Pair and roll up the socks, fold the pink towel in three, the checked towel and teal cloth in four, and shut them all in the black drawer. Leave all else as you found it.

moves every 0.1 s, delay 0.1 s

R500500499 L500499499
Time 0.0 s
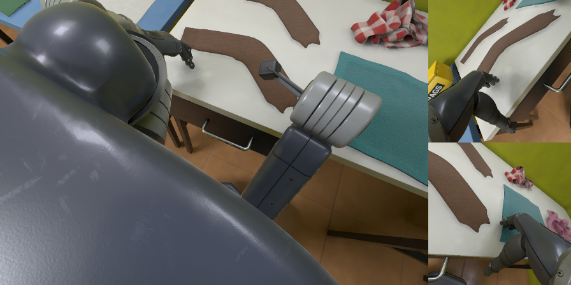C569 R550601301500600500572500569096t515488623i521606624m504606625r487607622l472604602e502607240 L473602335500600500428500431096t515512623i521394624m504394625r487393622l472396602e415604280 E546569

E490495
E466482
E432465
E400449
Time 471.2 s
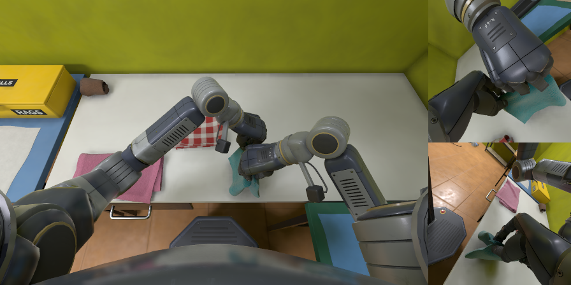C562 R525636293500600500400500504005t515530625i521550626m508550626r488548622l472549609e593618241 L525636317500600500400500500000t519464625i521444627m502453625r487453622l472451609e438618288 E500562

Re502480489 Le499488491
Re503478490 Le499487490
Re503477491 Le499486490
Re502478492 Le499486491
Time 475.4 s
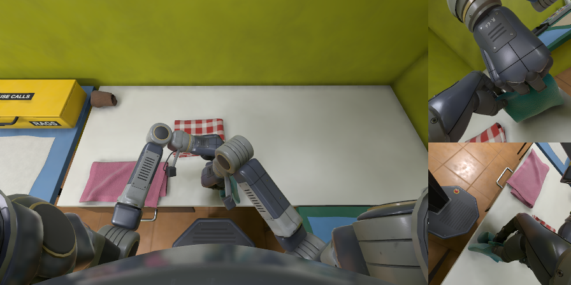C562 R507661293542591500409542504005t514529625i521548625m507549626r488548622l472549609e554632242 L506661317543590500410543500000t519463625i521443627m502453625r487453622l472451609e441632248 E500562

R493503499 L493504499
R489506499 L489506500
R486507499 L486507500
R484508499 L484508499
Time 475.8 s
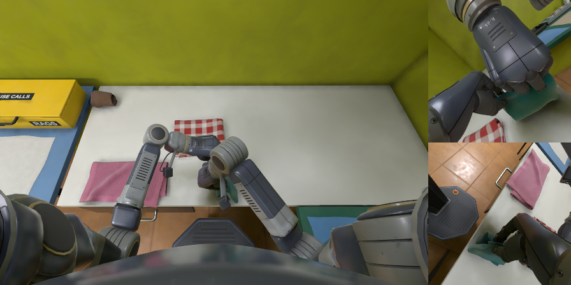C562 R503663293542591500409542504005t514529625i521548625m507549626r488548622l472549609e552632242 L503663317543590500410543500000t519463625i521443627m502453625r487453622l472451609e441632247 E500562

R483508499 L483508499
R484508499 L484509499
R484509499 L484509500
R484509499e492499503 L485509500
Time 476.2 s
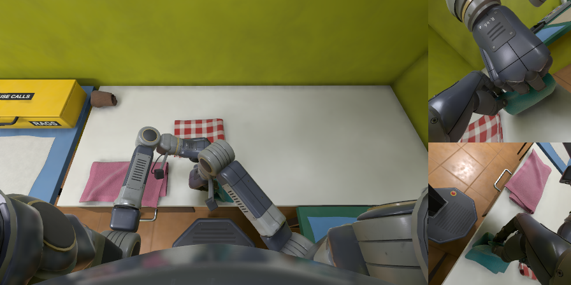C562 R495668294542591500409542504005t514529625i521548625m507549626r488548622l472549609e545632242 L495668317543590500410543500000t519463625i521443627m502453625r487453622l472451609e442632246 E500562

R485508499e492499503 L484509500
R485508500 L484508500
R484509499 L484508500
R485509499 L485509499
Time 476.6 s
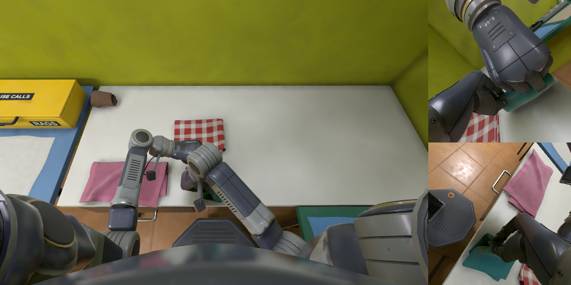C562 R488672294542591500409542504005t514529625i521548625m507549626r488548622l472549609e541631242 L488672318543590500410543500000t519463625i521443627m502453625r487453622l472451609e442632246 E500562

R485509499 L485509499
R484509499 L484509500
R485508499 L485509500
R485508500 L485509500
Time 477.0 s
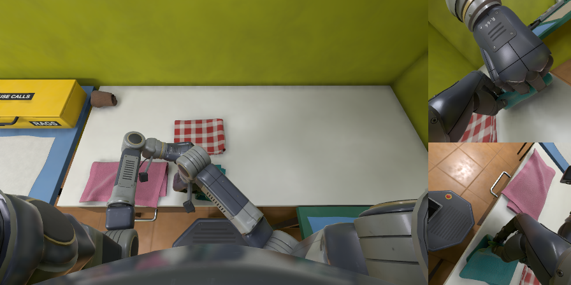C562 R482675294542591500409542504005t514529625i521548625m507549626r488548622l472549609e537631243 L482676318543590500410543500000t519463625i521443627m502453625r487453622l472451609e441632247 E500562

R485509500 L485508500
R486508499 L486508499
R488506499 L488507499
R492504499 L492504500
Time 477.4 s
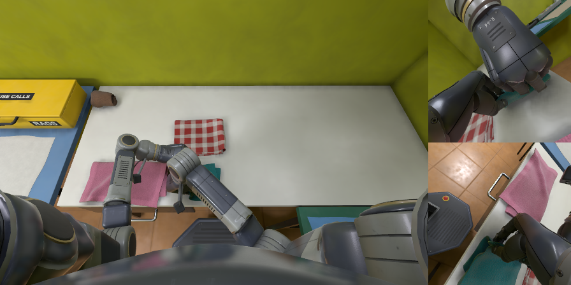C562 R475679294542591500409542504005t514529625i521548625m507549626r488548622l472549609e533630243 L475680318543590500410543500000t519463625i521443627m502453626r487453622l472451609e440632248 E500562

R496503499 L495503500
R498502499
hold
hold
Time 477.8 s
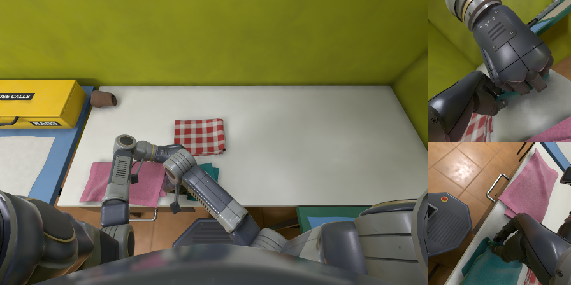C562 R473680294542591500409542504005t514529625i521549625m507549626r488548622l472549609e530629244 L473681318543590500410543500000t519463625i521443627m502453626r487453622l472451609e439632249 E500562

R501499499
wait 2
Lt500471487i498522491m502506496r500498500l500498500
Lt498487494i499506497m501496498r499489501l499493501
Lt496507499i499492499m502482500r498481500l499482501
Lt496515500i499490498m501480500r500481500l500480500
Lt496517500i500488497m502481500r501488499l501487499
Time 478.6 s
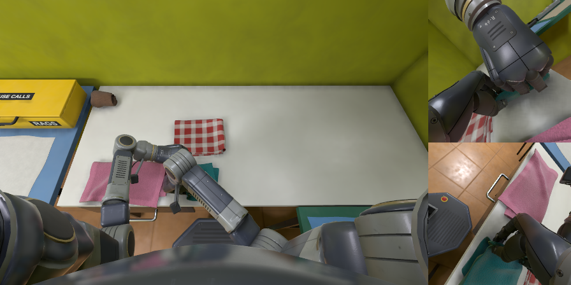C562 R473680294542591500409542504005t514529625i521549625m507549626r488548622l472549609e530629244 L473681318543590500410543500010t517465624i521438627m503441625r486439622l471438611e439632249 E500562

Lt498511500m501491500r501493499l501493499
Lt500503500i500497500m500497500
Lm500501500r500498500
Lt501498500
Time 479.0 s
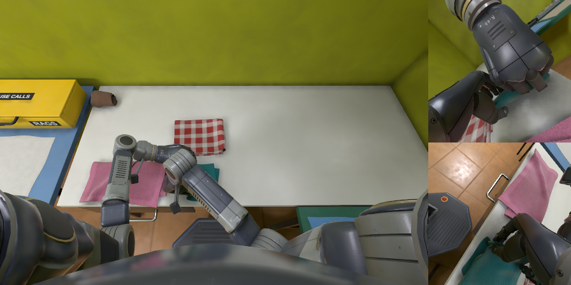C562 R473680294542591500409542504005t514529625i521549625m507549626r488547621l472549609e531629244 L473681318543590500410543500033t515478624i521429625m504429625r487429621l472428609e439632249 E500562

Lt500499500
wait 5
L501499499
hold
hold
L499495499
L497491500
L494485501
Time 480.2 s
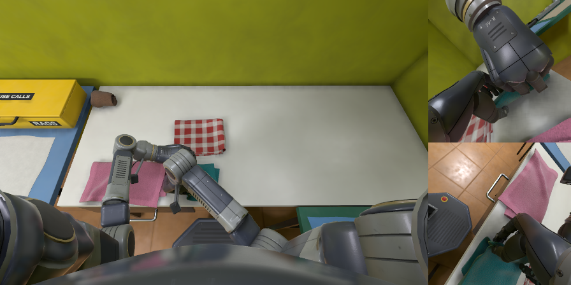C562 R473680294542591500409542504005t514529625i521549625m507549626r488547621l472549609e530629244 L473680318543590500410543500032t515477624i521429625m504430625r487429621l472428609e439632249 E500562

L491481502
L489480502
L488482503
L487483504
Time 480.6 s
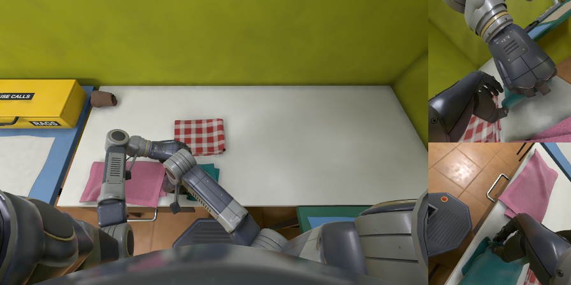C562 R473680294542591500409542504005t514529625i521549625m507549626r488547621l472549609e530629244 L468672319543590500410543500032t515477624i521429625m504430625r487429621l472428609e438632250 E500562

L486483505
L486485506e487498507
L487488506e486497507
L491492503
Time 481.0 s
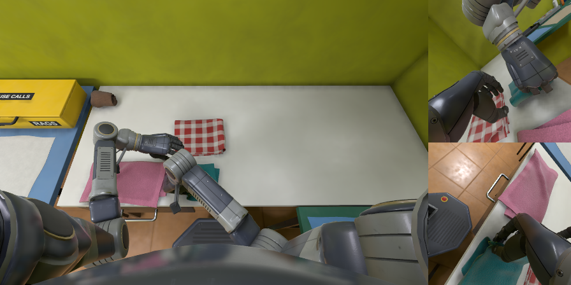C562 R473680294542591500409542504005t514529625i521549625m507549626r488547621l472549609e531629244 L462665322543590500410543500032t515477624i521429625m504430625r487429621l472428609e433631253 E500562

L494495501
L497497501
hold
hold
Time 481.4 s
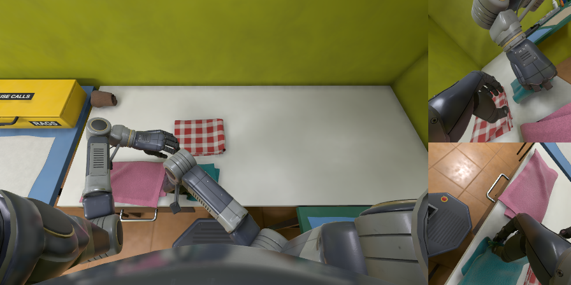C562 R473680294542591500409542504005t514529625i521549625m507549626r488547621l472549609e531629243 L459663323543590500410543500032t515477624i521429625m504430625r487429621l472428609e431630254 E500562

hold
R500500499500500498500
R500501499500500496500
R500501500500500494500
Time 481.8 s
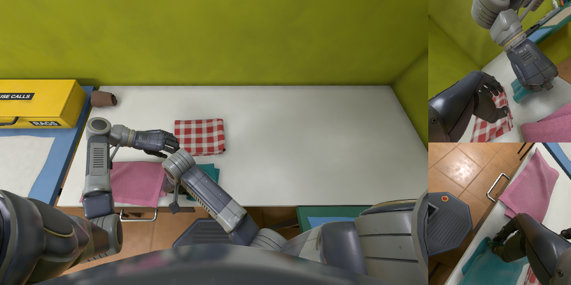C562 R473680294545589500411545504005t514529625i521548625m507549626r488547621l472549609e529629244 L459663323543590500410543500032t515477624i521429625m504430625r487429621l472428609e431630254 E500562

R499502499500500491500
R499502499500500490500
R499502499500500491500
R500502499500500491500
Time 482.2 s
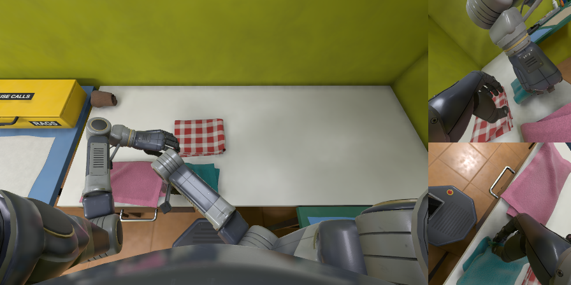C562 R473681294557582500418556504005t514529625i521548625m507549626r488547621l472549609e523626246 L460663323543590500410543500032t515477624i521429625m504430625r487429621l472428609e432630254 E500562

R500502499501500490500
R500502499501500491500
R499502499500500493500
R500502499500500495500e489494501
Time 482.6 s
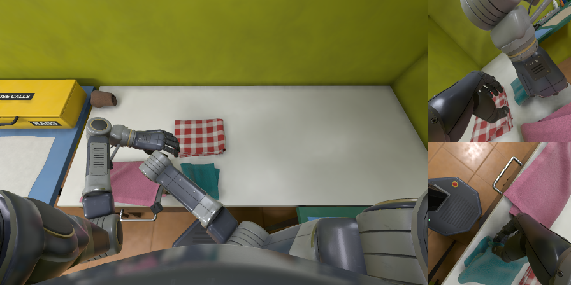C562 R473682294567574500426567504005t514529625i521548625m507549626r488547621l472549609e517624248 L460663323543590500410543500032t515477624i521429625m504430625r487429621l472428609e432630254 E500562

R500501499500500497500
R500500499500500498500
hold
hold
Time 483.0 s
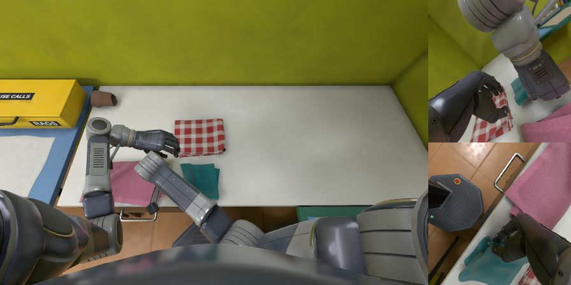C562 R473682294569572500428569504005t514529625i521548625m507549625r488547621l472549609e515622248 L460663323543590500410543500032t515477624i521429625m504430625r487429621l472428609e432630254 E500562

hold
L501499499
R502500499
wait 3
R501498499500500502500t504533488i498486493m498492496r500502501l500502500
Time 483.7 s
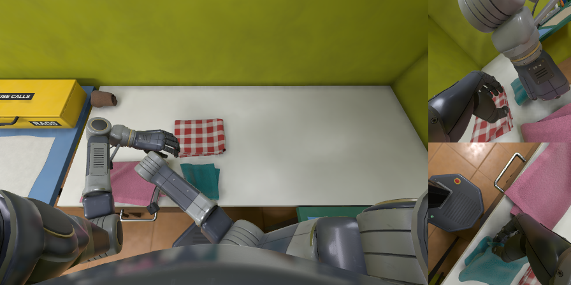C562 R473682294569572500428569504005t514529625i521548625m507549625r488547621l472549609e515623248 L460663323543590500410543500032t515477624i521429625m504430625r487429621l472428609e432630254 E500562

R501497499500500504500t503519494i500499498m498502498r499509501l499507501
R502497499500500505500t502503498i500514501m498513500r500516501l499518501
R501497499500500505500t501496499i499518501m500517500r500518500l500519500
R501497499500500504500t501493500i499517499m500516500l501512499
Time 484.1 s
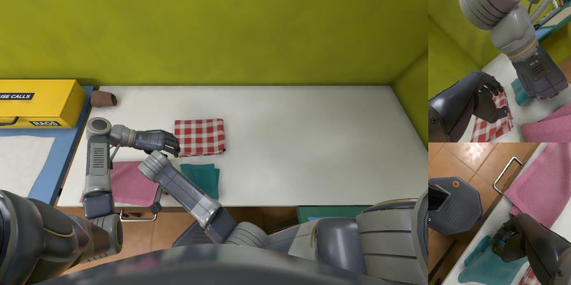C562 R473682294565576500424565504011t515531624i522557626m504558625r487559622l471562611e517624247 L460663323543590500410543500032t515477624i521429625m504430625r487429621l472428609e432630254 E500562

R501497499500500504500t500493501i499513499m500509500r500507499l501506499
Rt500498501i500504500m500503500
Ri500499500
Rt500501500i500497500m500499500
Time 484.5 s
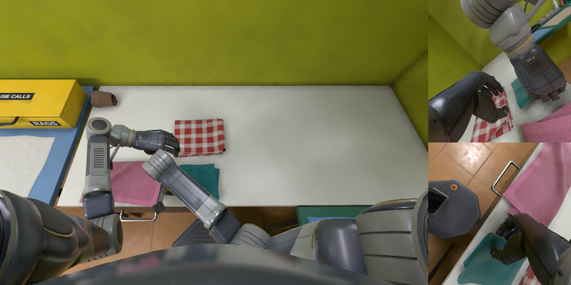C562 R473681294562579500421562504031t515524625i521571625m504569625r487569621l472571609e519625246 L460663323543590500410543500032t515477624i521429625m504430625r487429621l472428609e432630254 E500562

Ri500498500
hold
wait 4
R498496499500500502500
R496493498500500505500
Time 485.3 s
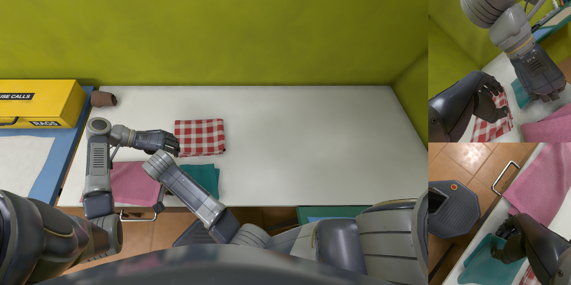C562 R473681294562579500421562504029t515525625i521569625m504568625r487569621l472571609e519625246 L460663323543590500410543500032t515477624i521429625m504430625r487429621l472428609e432630254 E500562

R495489498500500507500
R495486498500500509500
R498485497500500509500
R501486497500500509500
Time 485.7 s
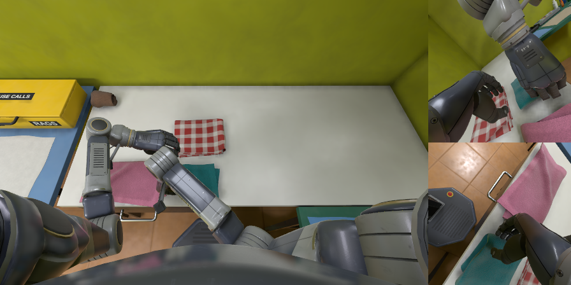C562 R470675293551586500414551504029t515525625i521569625m504569625r487569621l472571609e522626244 L460663323543590500410543500032t515477624i521429625m504430625r487429621l472428609e432630254 E500562

R501486497500500510500
R501487497500500510500
R502487496500500509500
R502487496500500509500
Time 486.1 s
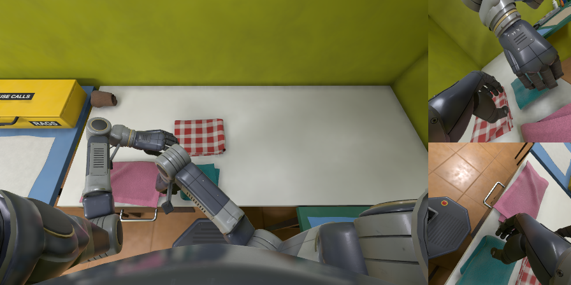C562 R469670292539592500408539504029t515525625i521569625m504568625r487569621l472571609e527628243 L460663323543590500410543500032t515477624i521429625m504430625r487429621l472428609e432630254 E500562

R502489496500500509500
R502491496500500507500
R502493497500500505500
R501496498500500503500
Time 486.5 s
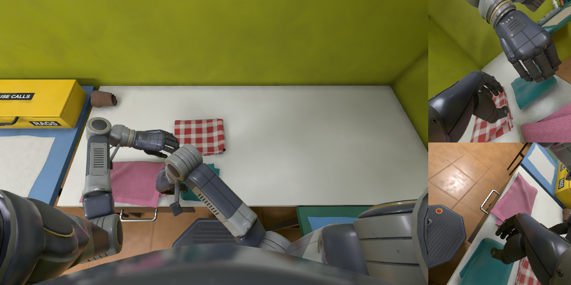C562 R470666291527596500404527504029t515525625i521569625m504568625r487569621l472571609e534630242 L460663323543590500410543500032t515477624i521429625m504430625r487429621l472428609e431630254 E500562

R501498498500500502500e505502503
hold
hold
hold
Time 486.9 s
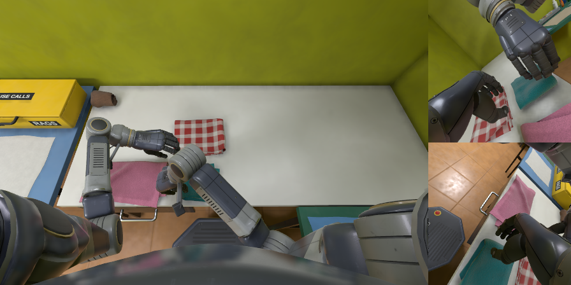C562 R470665291526597500403526504029t515525625i521569625m504568625r487569621l472571609e535630243 L460663323543590500410543500032t515477624i521429625m504430625r487429621l472428609e431630254 E500562

R505497500500503501500t500492500i500508500m500508500r500508500l500508500 L500498500500497501500t500509500i500491500m500491500r500491500l501491500
R512495500501507503500t500489500i500511500m500511500r500511500l500510500 L499496502500493503500t500517500i500483500m500482500r500483500l500482499
R520492502502511505500i500509500l500509500 L499493504499489504500t500524500i500476500m500476500r501481501l500479497
R526490503502514506500 L498492506498485505500t500523500i500477500m500475500r500475500l500480494
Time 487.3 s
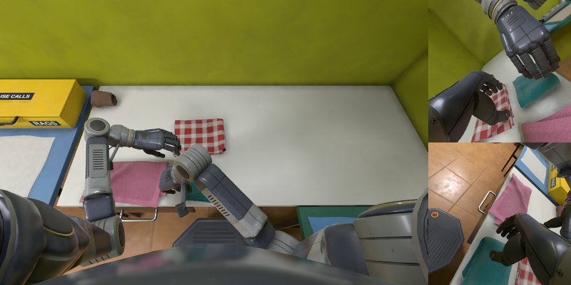C562 R474663291522598499403522513048t515516625i521578625m504578625r487579621l472581609e542632242 L459662324539592503409540491066t515493624i521412626m504412625r487413622l472410609e434631252 E500562

R529489504502515507500 L497492507498484506500t500517499i500486500
R529490505502515507500 L497492507498484506500t500509499i500493499l500493496
R529491506501515507500 L498492508498483506500
R530492506501515507500 L498493508499483506500
